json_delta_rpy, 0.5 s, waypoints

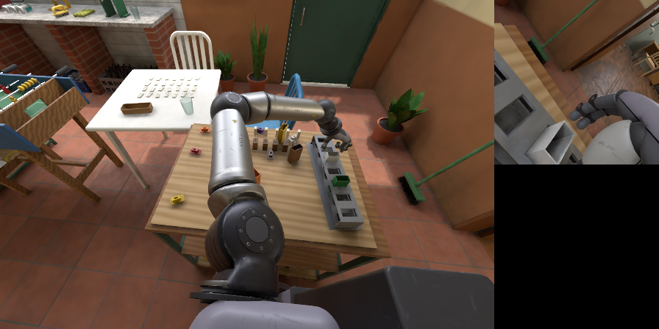R -226 -578 906, 0 2 -100, -99 -11 0, 55, tips 12 6 105, 20 73 105, 6 73 105, -8 35 49. Base. Head -85 52. Camera 54 -78 1418, 5 -61 -79, -100 -9 0

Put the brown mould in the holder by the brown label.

{"arm": {"position": {"x": 107.4, "y": -22.2, "z": 20.1}, "rotation": {"roll": -0.5, "pitch": 0.0, "yaw": 21.1}, "grip": 0.71, "thumb": {"thumb_x": 0.1, "thumb_y": -1.2, "thumb_z": -0.1}, "index": {"index_x": -0.1, "index_y": 1.2, "index_z": -0.1}, "middle": {"middle_x": 0.0, "middle_y": 1.3, "middle_z": 0.0}, "ring": {"ring_x": 0.0, "ring_y": -1.0, "ring_z": 6.2}}}
